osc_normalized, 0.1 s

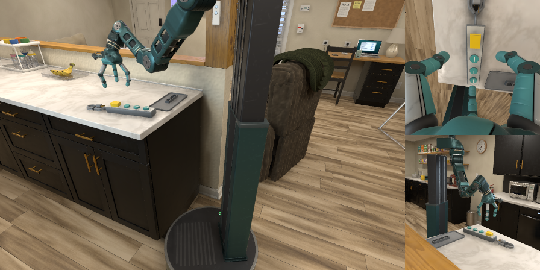R 463 -310 163, 0 0 -100, -73 -69 0, 100, tips 0 -58 152, 50 29 152, -50 29 152. Base. Camera 121 814 491, -7 -87 -49, -100 7 1

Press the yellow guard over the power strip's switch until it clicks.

done
